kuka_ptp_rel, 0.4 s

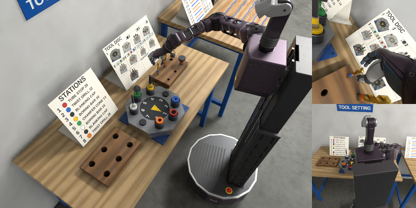R joints 66 47 -85 91 48 -48 45, 573 -181 913, 0 0 -100, 98 21 0, 32, tips 13 17 104, 20 61 105, 5 62 105, -8 34 56, -18 33 50. Torso joints 738. Base. Camera 220 920 1997, 19 -58 -79, -95 -32 1

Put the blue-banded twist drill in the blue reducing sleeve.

PTP_REL {A1 -2.09, A2 -1.04, A3 -0.14, A4 -2.30, A5 -1.65, A6 2.18, A7 0.24}
